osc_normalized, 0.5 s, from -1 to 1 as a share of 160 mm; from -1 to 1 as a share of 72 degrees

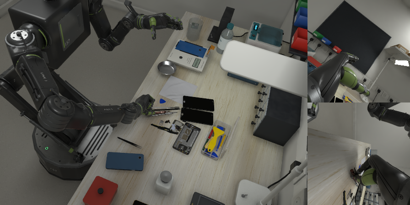R 498 -39 770, 60 40 -69, -53 85 3, 0, tips 14 40 124, 17 50 125, 6 44 68, -10 41 60, -21 40 55. L 462 131 1090, 67 -74 4, -66 -62 -42, 96, tips 15 12 123, 21 -106 124, 4 -106 125, -13 -107 122, -28 -104 102. Camera 715 -805 1783, -17 62 -77, 92 37 9

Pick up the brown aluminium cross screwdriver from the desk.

[-0.230, -0.153, -0.007, -0.003, -0.003, 0.000, 1.00, 0.002, 0.022, 0.003, 0.001, -0.022, -0.003, 0.000, 0.003, -0.006, 0.000, 0.000, 0.000, -0.002, 0.000, -0.006, 0.000, 0.000, 0.000, 0.000, 0.000, 0.000, -1.00, 0.000, 0.000, 0.000, 0.000, 0.000, 0.000, 0.000, 0.000, 0.000, 0.000, 0.000, 0.000, 0.000, 0.000, 0.000]
